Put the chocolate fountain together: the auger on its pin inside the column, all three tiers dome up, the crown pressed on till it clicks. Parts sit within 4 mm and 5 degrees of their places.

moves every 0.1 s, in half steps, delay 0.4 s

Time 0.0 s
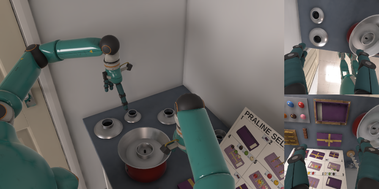C538 R523669378500600499448501585126t500425646i512574647m488574647e524620304 L465669465501600499552499415126t500575645i512426647m488426647e392624476

hold
B502498500
B508492499
B516485498
B523478496
B528472496
B530469496
B532468495
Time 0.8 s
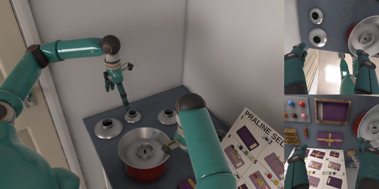C538 R527669377501600499448501586126t500425646i512574647m488574647e528620303 L469668464501600499552499414126t500575645i512426647m488426647e397624475

B531469495
B528472496
B523477497
B517483497
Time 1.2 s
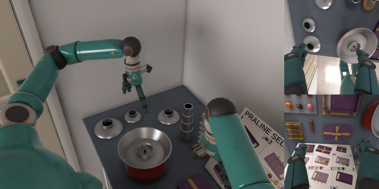C538 R546669371500600499450501586126t500425646i512574647m488574647e545620297 L490669458501600499551499414126t500575645i512426647m488426647e417624471

B509491499
hold
hold
hold
